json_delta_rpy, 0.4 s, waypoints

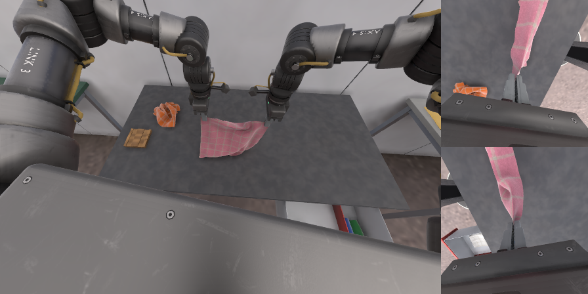R 532 -91 1053, -1 1 -100, 99 12 -1, 2. L 508 165 1053, 0 0 -100, -99 -13 0, 2. Base. Head 12 60. Camera 116 14 1523, 49 10 -87, 21 -98 0

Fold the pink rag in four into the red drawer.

{"right": {"position": {"x": 56.6, "y": 31.7, "z": 26.1}, "rotation": {"roll": 0.1, "pitch": -0.4, "yaw": 17.2}, "grip": 0.00}, "left": {"position": {"x": -13.5, "y": 9.4, "z": 26.6}, "rotation": {"roll": -0.1, "pitch": 0.1, "yaw": 16.9}, "grip": 0.00}, "base": {"forward": 0.0, "left": 0.0, "turn_left": 0.1}}
